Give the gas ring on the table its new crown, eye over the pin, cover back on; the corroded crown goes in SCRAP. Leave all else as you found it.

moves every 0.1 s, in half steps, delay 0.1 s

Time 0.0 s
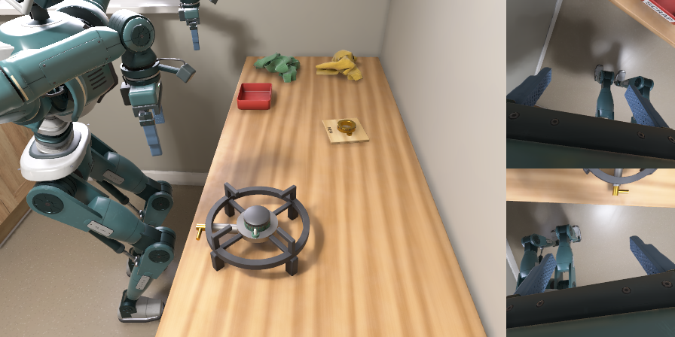C539 R446604404500600500515500401110e387560358 L441616578501600500516500401110e373554610

hold
B502498498
B507494494
B514489488
B521483482
B527477476
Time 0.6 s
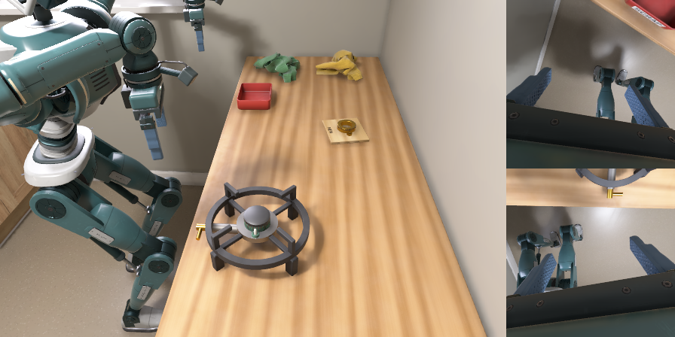C539 R449604398500600500512500401110e389560353 L451616572501600500513500401110e384554606

B531472472
B535469469
B539467466
B541465463
B541464463
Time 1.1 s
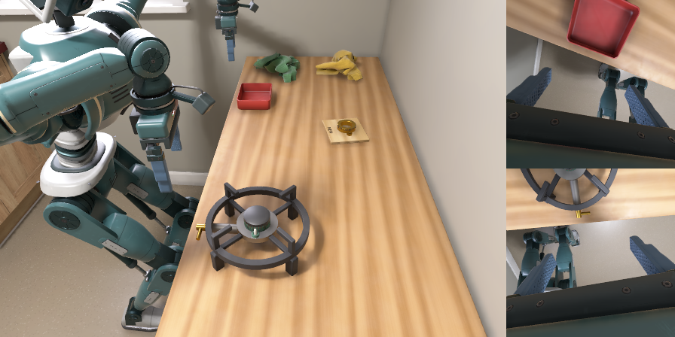C539 R460604372500600500499500400110e395560335 L483616544501600500500500400110e421554586

B540464463
B539465464
B537468467
B533471471
B529475474
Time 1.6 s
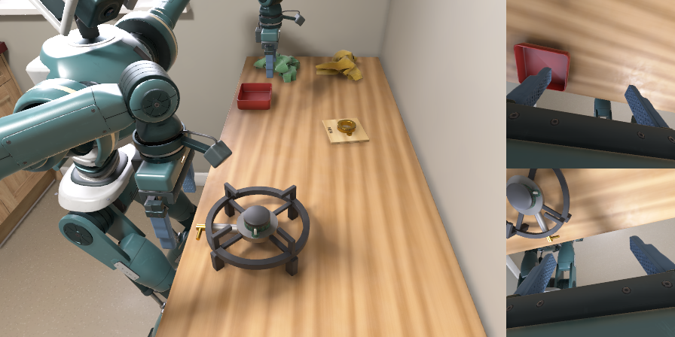C539 R467604343500600500486500401110e398560315 L513616511500600500487500401110e457554560

B523480479
B517485484
B511491490
hold
hold
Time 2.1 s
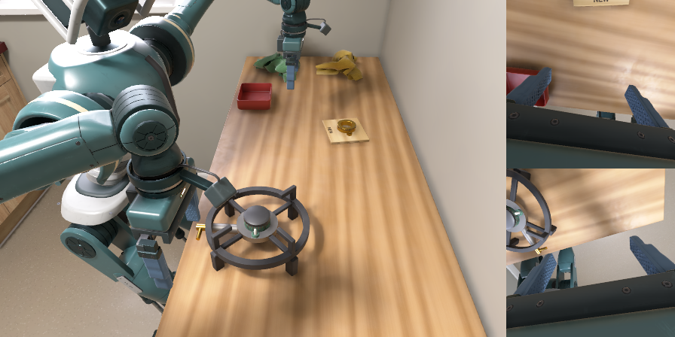C539 R469604331500600500481500402110e398560307 L524616496500600500482500402110e471554549

hold
hold
hold
hold
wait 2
L499498503500498500500
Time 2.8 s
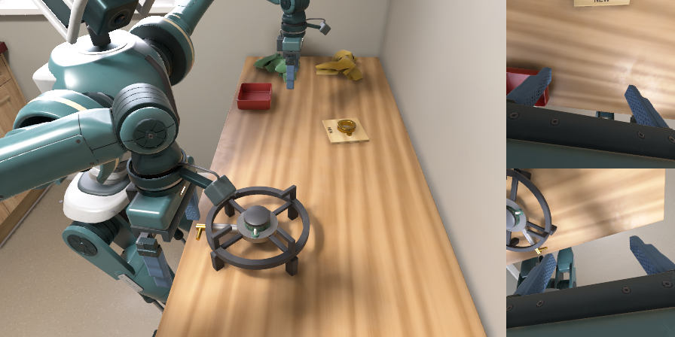C539 R469604331500600500481500402110e398560307 L524616497501600500482500402110e470554549

L499496506497496499500
L498492508496494500500
L495488510496492500500e485502510
L494486513494490499500e478502514
L494484516492486498500e475506516
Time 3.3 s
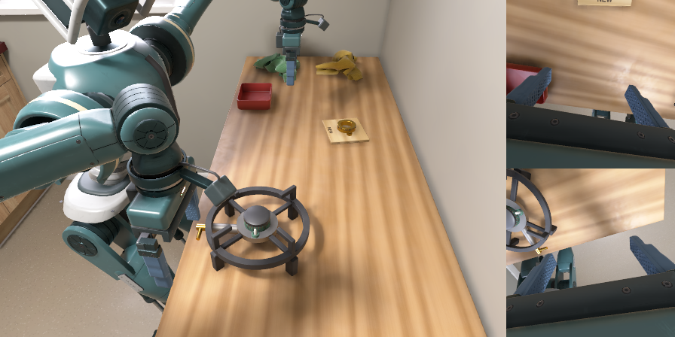C539 R469604331500600500481500402110e398560307 L523613499501600496488496401110e467555552

L492482517488484500500e472510520
L492480517487484501500e471514521
L489480516484484501500e469518522
L485480514482482502500e467522523
L486478511479482501500e467528523
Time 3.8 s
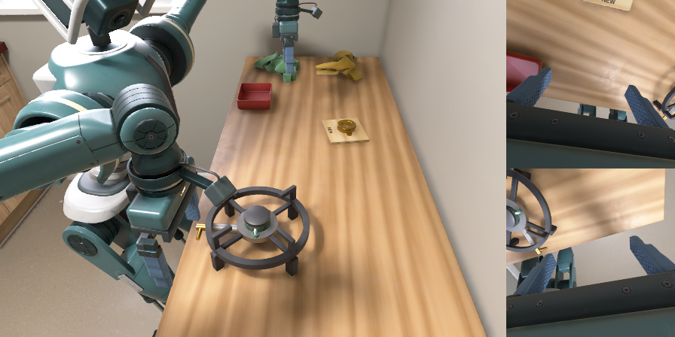C539 R469604331500600500481500402110e398560307 L520608504502598482504482402110e458560558

L487478509478482502500e470534524
L484478505476484503500e472538523
L483480499474486505500e475544521
L481480493472490504500e480548517
L482478488470492505500e486554516
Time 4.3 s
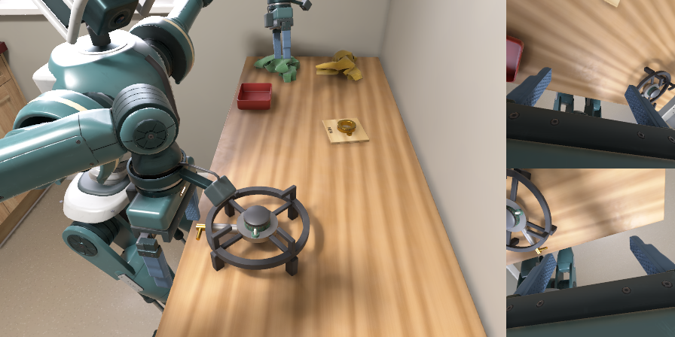C539 R469604331500600500481500402110e398560307 L515602504504591459519459411110e451572564

L482476483468494506500e495554510
L482474476469498508500
L483474470469502508500
L486480466472502511500e519560500
Re500498500 L491494460478498517500e529554493
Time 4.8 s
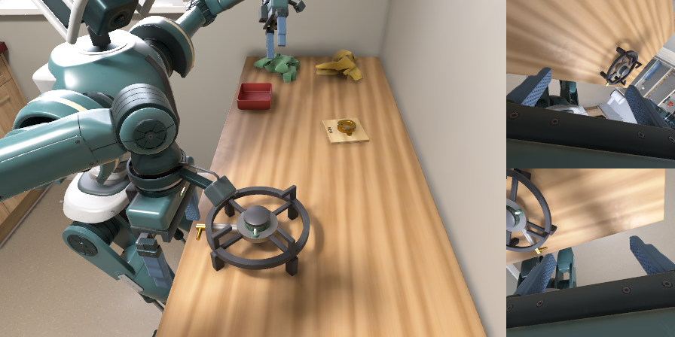C539 R469604331500600500481500402110e398560307 L510595497498575434524436427110e453588566

L499514453485494524500
L506532444493490533500
L512544433502488537500e570554465
L508544424510490534500e573540458
L504538417517492530500e575524454
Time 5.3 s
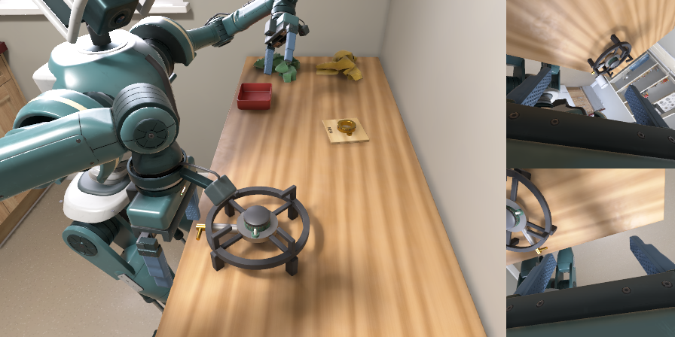C539 R469604331500600500481500402110e398560307 L512604480482570431548445432110e469603558

L500532415522494526500e578514447
L494528413526494521500e578504440
L489524417529494515500e573492439
L486522423533494510500e567482438
L485520429534492504500e561472437
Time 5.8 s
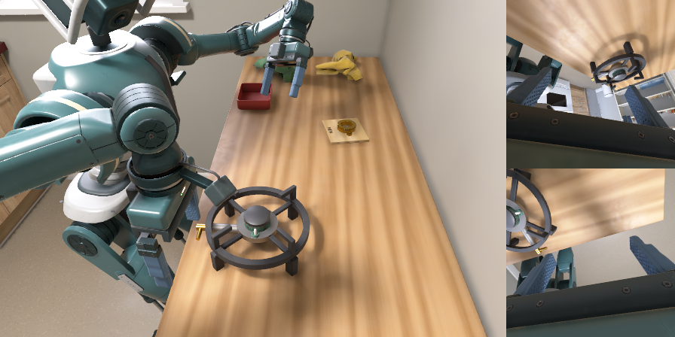C539 R469604331500600500481500402110e398560307 L510612457472582450560474425110e491603541

L486518438533490500500e551462443
L485518448533490496500e544458446
L488516455532490491500e537456447
L491514463531490489500e534452445
L492514469527488487500e525454450
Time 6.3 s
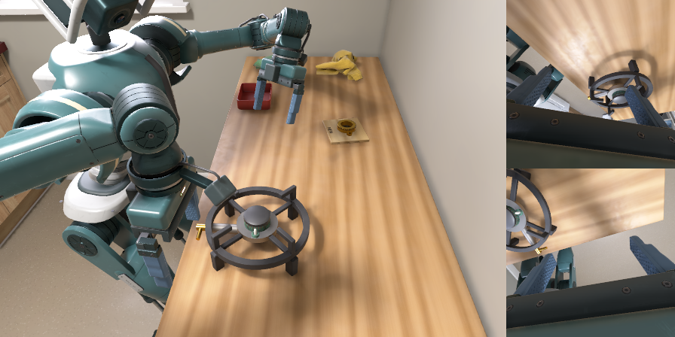C539 R469604331500600500481500402110e398560308 L506617442480595476567496426110e503591525

L497512476524488485500e518458455
L498510482522490486500e515460460
L500508488519492485500e511466465
L502506492515492486500e507470470
L501506494512492490500
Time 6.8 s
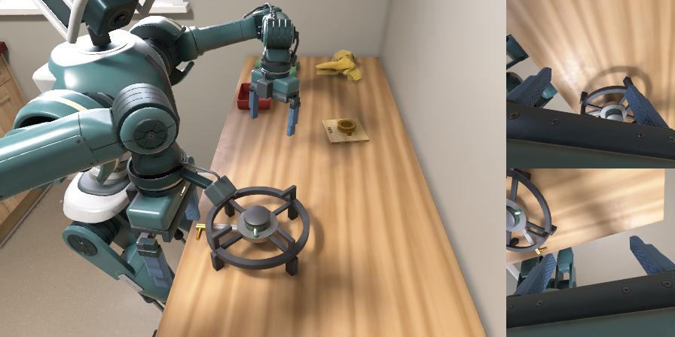C539 R469604331500600500481500402110e398560307 L506619438495600495574500433110e507581514

L501502494509494492500e503478482
L501502497506496494500
hold
hold
R509508518500506500466
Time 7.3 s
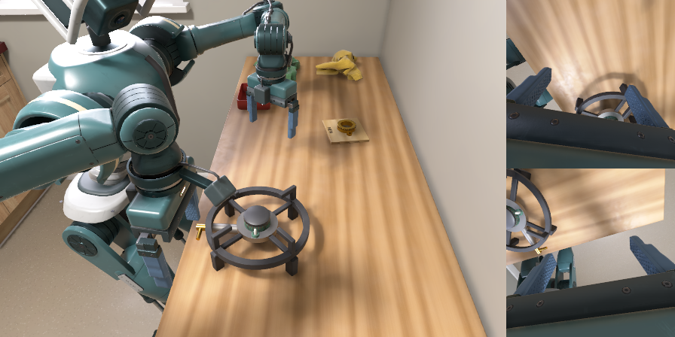C539 R469604331500600500481500402110e398560307 L506620437500600500576500435110e507578511

R519520537500514500500
R532530558500524500500
R540538574500530500500
R544542583500532500500
R546544587502534499500
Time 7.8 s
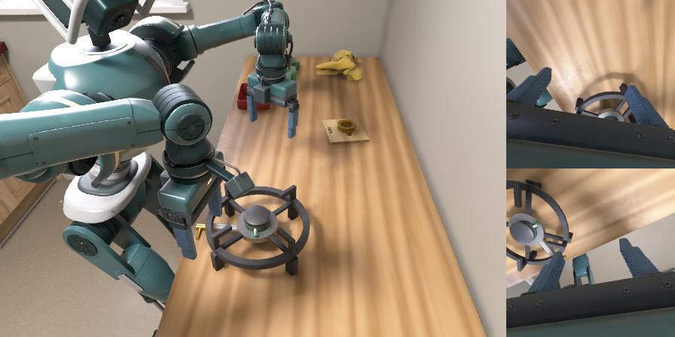C539 R478613348499600499459499409076e412544315 L506620437500600500576500435110e507578511

R546544587502536499500e592456543
R546544587502536499500e600484533
R547542588502534499500e603506527
R546544587501534497500e603520527 L502500499
R542548580501532497500e598532523
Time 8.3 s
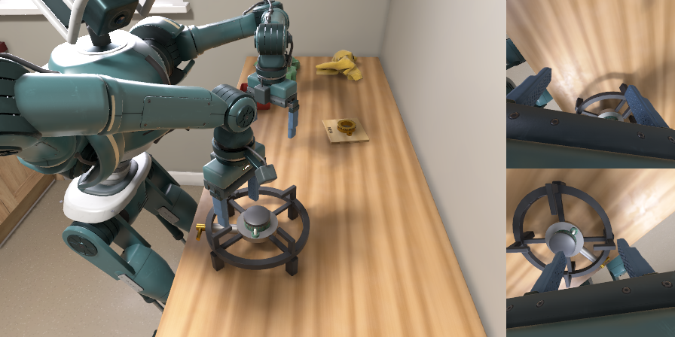C539 R490625372499600499432499427076e440540325 L506620437500600500576500435110e507578511

R538552566503526498500e586542519
R524548541503516498500e562546508
R512538519e536538496
R506520506e516522495
hold
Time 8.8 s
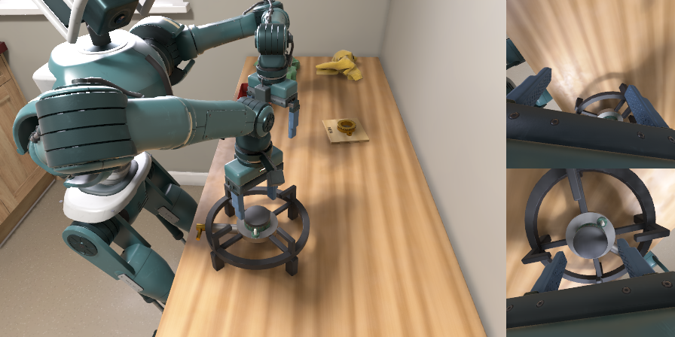C539 R496636382500600500423500436076e455549327 L507620437500600500576500435110e507577511

R500500500500500500500
hold
R500502500
R500516500
R498530501
R498532501
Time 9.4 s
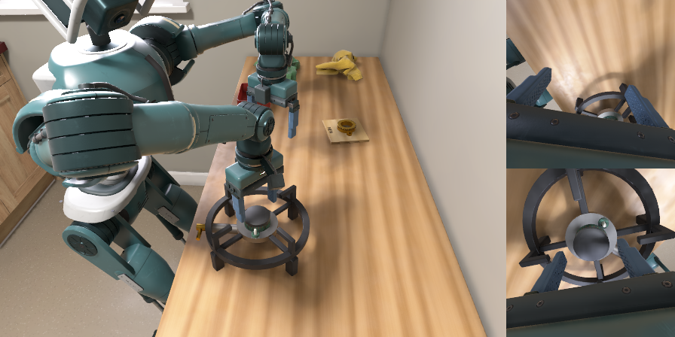C539 R496639382500600500423500436076e457550328 L507620437500600500576500435110e507578511

R497526499
R499514498
R500504500
hold
hold
R500500500500500500464 L500500500502500499466
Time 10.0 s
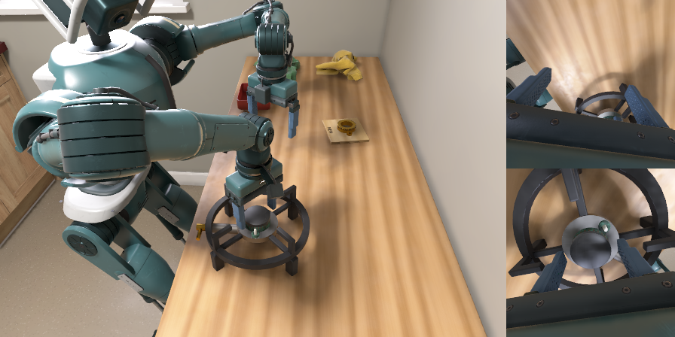C539 R495643382500600500423500436076e458552328 L507620437500600500576500435110e507578511

hold
hold
hold
hold
hold
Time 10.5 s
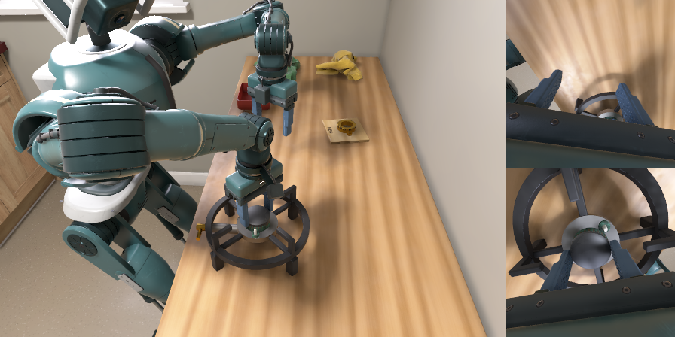C539 R495643382500600500423500436057e458552328 L507620437500600500576500435076e507577511

R500496500
R500478500
R501458497 L499500498
R496444483 L495502484
R492440462 L492506462
